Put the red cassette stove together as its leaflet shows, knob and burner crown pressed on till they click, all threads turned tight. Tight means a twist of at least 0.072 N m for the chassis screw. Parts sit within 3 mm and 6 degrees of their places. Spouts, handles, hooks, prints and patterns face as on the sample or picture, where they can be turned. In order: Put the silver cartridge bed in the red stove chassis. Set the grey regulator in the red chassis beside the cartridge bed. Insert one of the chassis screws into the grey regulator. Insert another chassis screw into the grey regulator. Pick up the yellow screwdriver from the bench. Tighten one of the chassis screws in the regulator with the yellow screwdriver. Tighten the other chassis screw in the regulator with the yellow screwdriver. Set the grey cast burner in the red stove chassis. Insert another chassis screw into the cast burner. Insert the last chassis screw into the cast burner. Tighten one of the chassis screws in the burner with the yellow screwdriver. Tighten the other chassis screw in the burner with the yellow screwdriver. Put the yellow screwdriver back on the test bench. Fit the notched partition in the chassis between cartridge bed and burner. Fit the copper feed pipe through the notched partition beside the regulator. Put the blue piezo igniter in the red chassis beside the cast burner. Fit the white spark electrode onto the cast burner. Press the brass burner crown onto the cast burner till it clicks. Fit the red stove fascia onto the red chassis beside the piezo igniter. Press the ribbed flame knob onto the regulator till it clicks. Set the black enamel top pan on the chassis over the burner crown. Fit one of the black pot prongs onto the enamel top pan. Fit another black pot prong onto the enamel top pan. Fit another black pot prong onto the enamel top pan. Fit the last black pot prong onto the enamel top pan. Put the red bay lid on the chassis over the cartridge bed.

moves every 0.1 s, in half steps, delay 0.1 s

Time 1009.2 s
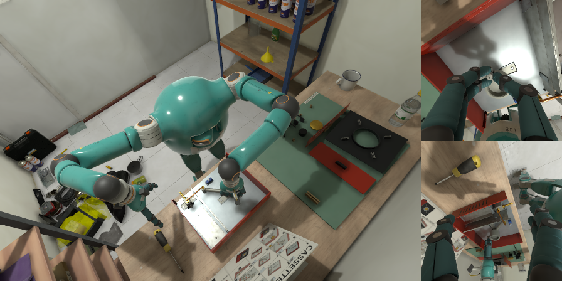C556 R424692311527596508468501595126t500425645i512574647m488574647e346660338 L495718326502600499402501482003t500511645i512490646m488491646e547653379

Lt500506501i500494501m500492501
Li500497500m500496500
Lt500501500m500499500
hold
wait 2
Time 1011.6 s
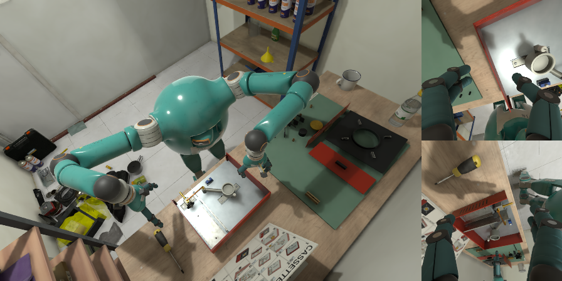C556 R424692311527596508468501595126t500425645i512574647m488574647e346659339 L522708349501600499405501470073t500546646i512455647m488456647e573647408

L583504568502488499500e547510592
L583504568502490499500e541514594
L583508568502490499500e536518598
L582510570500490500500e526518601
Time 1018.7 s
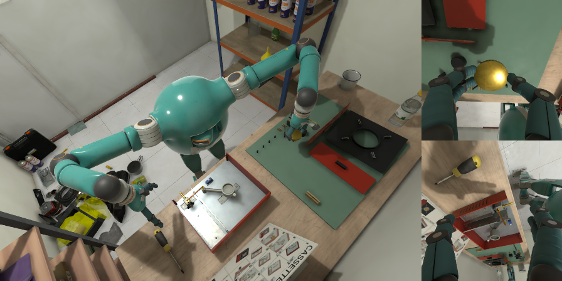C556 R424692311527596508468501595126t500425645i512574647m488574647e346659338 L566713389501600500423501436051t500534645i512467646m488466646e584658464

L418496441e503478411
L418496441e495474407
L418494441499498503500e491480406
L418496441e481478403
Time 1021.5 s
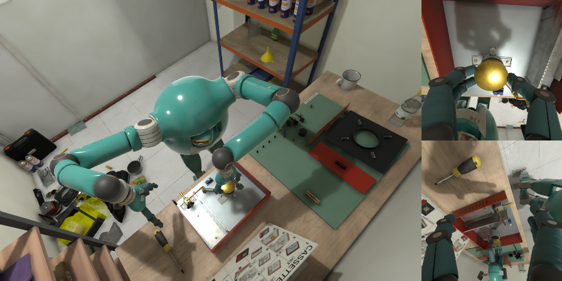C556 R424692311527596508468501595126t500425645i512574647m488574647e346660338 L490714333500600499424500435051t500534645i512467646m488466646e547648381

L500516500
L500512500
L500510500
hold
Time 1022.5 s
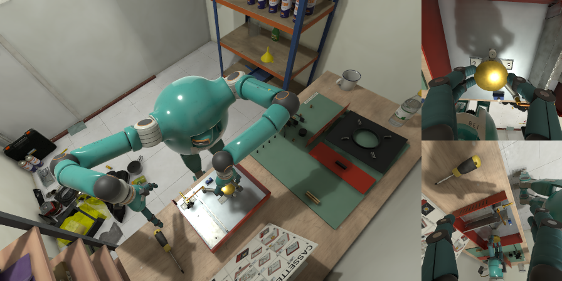C556 R424692311527596508468501595126t500425645i512574647m488574647e346660338 L490718333501600499424500435051t500534645i512467646m488466646e547650380

L500514500
L500518500
L500522500
L500526500
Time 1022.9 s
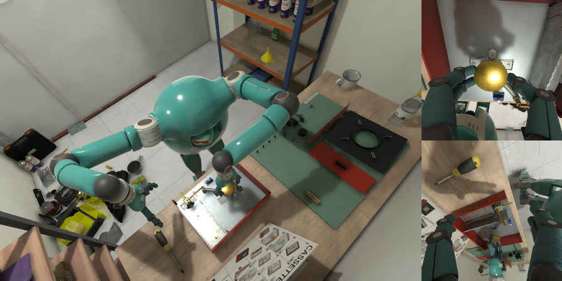C556 R424692311527596508468501595126t500425645i512574647m488574647e346659339 L490719333501600499424500435050t500534644i512467646m488466646e547650380

L502526499
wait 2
L502518499
L502510499
L502504499
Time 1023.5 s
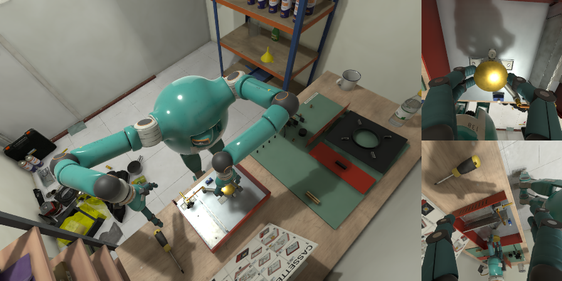C556 R424692311527596508468501595126t500425645i512574647m488574647e346660338 L489719333501600499424500435050t500534644i512467646m488466646e547651380

L502498499
L502496499
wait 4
Lt500477494i500518496m500518496
Lt500500499i500501500m500501500
Lt500501500i500499500m500499500
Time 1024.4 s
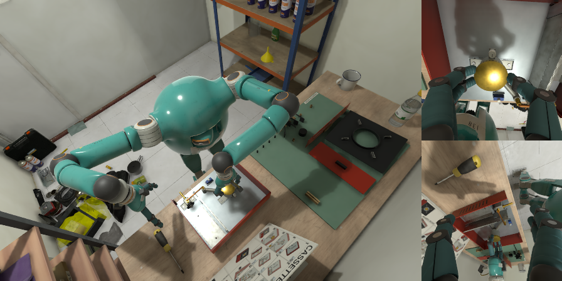C556 R424692311527596508468501595126t500425645i512574647m488574647e346660338 L490719333501600500424500435051t500534645i512466647m488465646e547650380

L500498500t500502500i500497500m500497500
L500500500t500502500i500496500m500497500
Lt500506500i500492500m500493500
Lt500507500i500494500m500495500
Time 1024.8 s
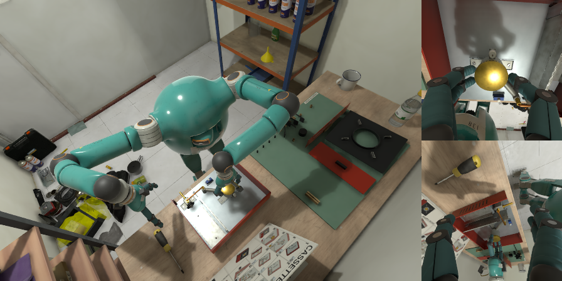C556 R424692311527596508468501595126t500425645i512574647m488574647e346660338 L490719333501600499424500435058t500538645i512463647m488462646e547650380

Lt500505501
Lt500502501
hold
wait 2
L500496500
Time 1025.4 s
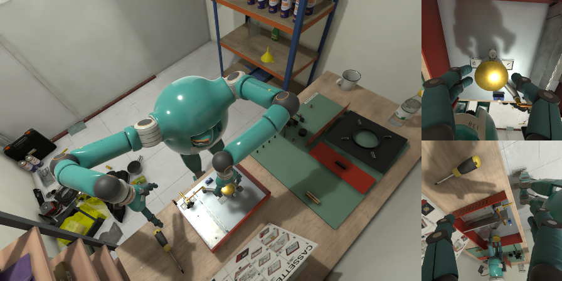C556 R424692311527596508468501595126t500425645i512574647m488574647e346660338 L490719333501600499424500435069t500544646i512458647m488458646e547650380

L500490500
L500482500
L500474500
L500478500
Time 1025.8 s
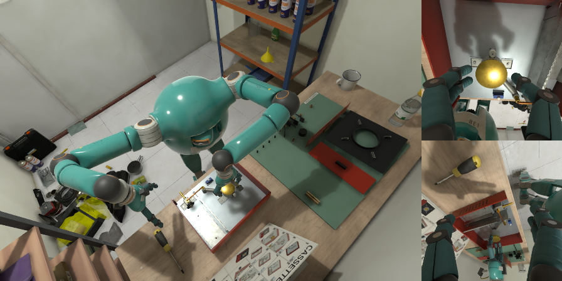C556 R424692311527596508468501595126t500425645i512574647m488574647e346660338 L490715333501600499424500435069t500544646i512458647m488458646e547649381

L500490500
hold
hold
L508494504500496500500t500496500i500504500m500504500
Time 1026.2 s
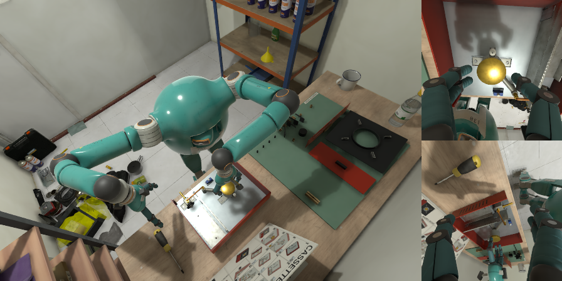C556 R424692311527596508468501595126t500425645i512574647m488574647e346660338 L490714333501600499424500435069t500544646i512458647m488458646e547648381

L519488513500492500500t500488500i500512500m500512500
L540486525500486500500t500488500i500512500m500512500e533484531
L559486538500480500500t500488500i500512500m500512500e546480546
L574488547500474500500t500488500i500512500m500512500
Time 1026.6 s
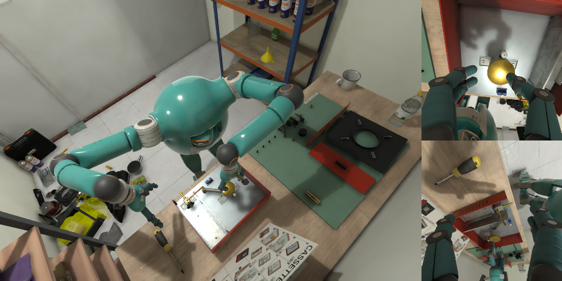C556 R424692311527596508468501595126t500425645i512574647m488574647e346660338 L498711338501600499431500427045t500532646i512470647m488470647e554645388

L585492554502470499500i500508500m500508500
L589494555502470499500t500489497i500509498m500508498
L589496555500470500500t500497500i500503500m500503500
L588496556500470500500t500491497i500507498m500506498e555498585
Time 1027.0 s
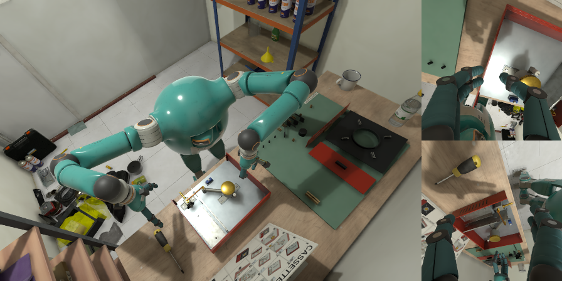C556 R424692311527596508468501595126t500425645i512574647m488574647e346660338 L517709350501600499450499414023t500520644i512480646m488479646e569645404

L588496556502470499500t500480492i500516495m500516495e547498588
L588496556502470499500t500498500i500502500m500501500
L589500555502468499500t500508503i500496502m500496502
L589500553502468499500t500512505
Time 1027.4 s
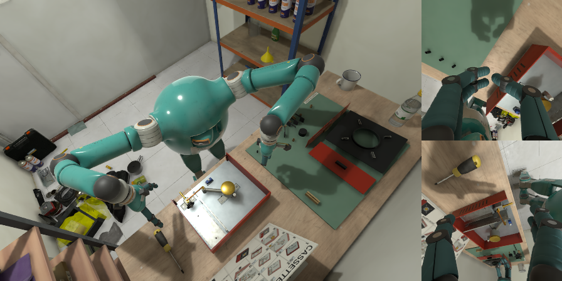C556 R424692311527596508468501595126t500425645i512574647m488574647e346660338 L537709363501600499471500404012t500514643i512485645m488484645e579646424

L587500554502470499500
L588500556500470500500m500499501
L588502556500470500500e512516589
L588502556502470499500
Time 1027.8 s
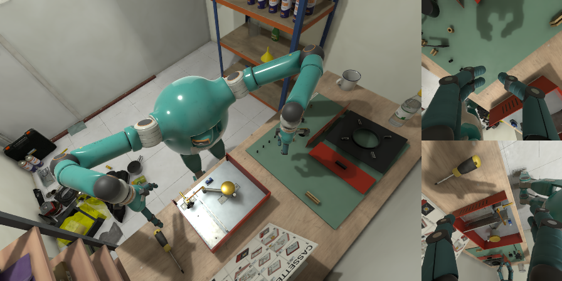C556 R424692311527596508468501595126t500425645i512574647m488574647e346660338 L556709375500600500495500400022t500520645i512482646m488481647e584651445

L587502554502470499500
L589504555500468500500
L589504555499468498500
L588506556501470497500
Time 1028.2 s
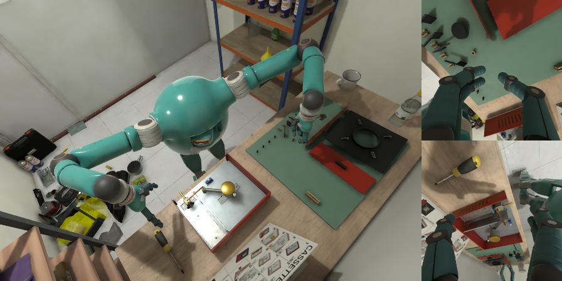C556 R424692311527596508468501595126t500425645i512574647m488574647e346660338 L576710387500600500519500402022t500520645i512481646m488481647e584656462

L587506554502470499500
L587506554500470500500
L589508553500470500500
L589508553499470498500
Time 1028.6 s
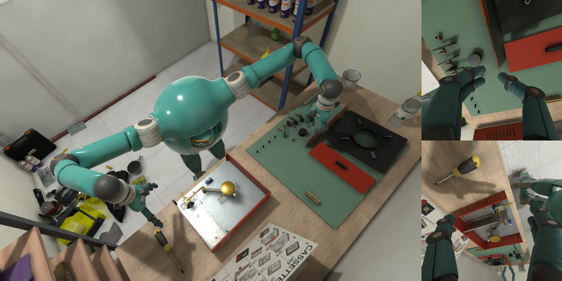C556 R424692311527596508468501595126t500425645i512574647m488574647e346660338 L595711399499600500541500409022t500520645i512481646m488481647e582660472

L587510554501470497500
L580510552502472499500
L571508544500474500500
L552506531499482498500
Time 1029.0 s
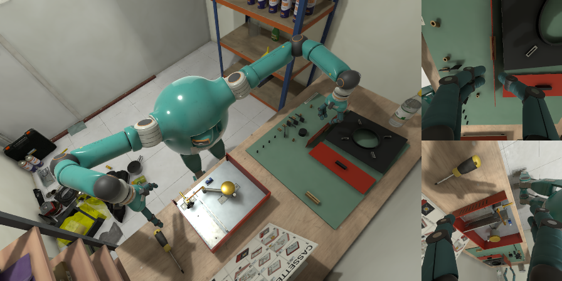C556 R424692311527596508468501595126t500425645i512574647m488574647e346660338 L613713410499600500559500420022t500520645i512481646m488481647e580662477

L529504518499490498500
L513502508
hold
hold
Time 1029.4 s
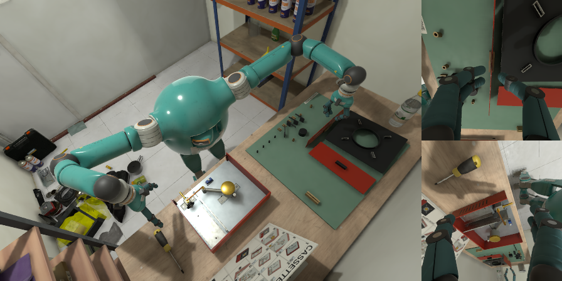C556 R424692311527596508468501595126t500425645i512574647m488574647e346660338 L617714413500600500563500422022t500520645i512481646m488481647e580662478

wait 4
L499498498
hold
L499500498
hold
